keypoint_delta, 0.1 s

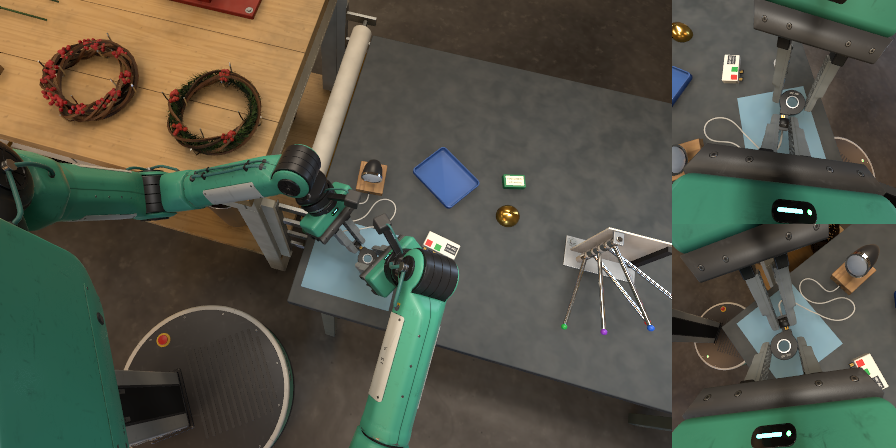R 69 850 225, -36 87 35, 70 1 71, 38. L 40 850 259, 51 77 -39, -61 1 -79, 14. Camera 1850, 0 94 33, 100 0 0

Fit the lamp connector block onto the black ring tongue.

R498501501506498508492498495 L505502496507496503499496493
